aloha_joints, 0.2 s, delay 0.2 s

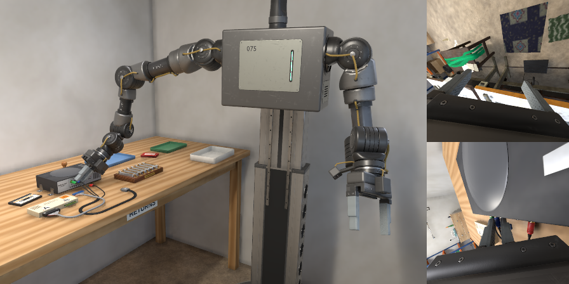R joints 16 80 -104 76 45 -13 9, 310 -733 45, 73 -25 -63, -64 6 -77, 13. L joints 1 12 1 125 20 -99 42, 467 363 155, 47 13 -87, -77 54 -33, 110. Torso joints 865. Base. Camera 1283 360 520, -87 -43 -22, -44 90 1
[0.011, 0.204, 0.009, 2.188, 0.354, -1.723, 0.733, 1.00, 0.278, 1.399, -1.811, 1.318, 0.793, -0.222, 0.159, 0.12, 0.865, 0.000, 0.000, 0.000]

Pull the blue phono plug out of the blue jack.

[0.011, 0.204, 0.010, 2.188, 0.355, -1.723, 0.731, 1.00, 0.279, 1.401, -1.810, 1.330, 0.794, -0.229, 0.151, 0.00, 0.865, 0.000, 0.000, 0.000]
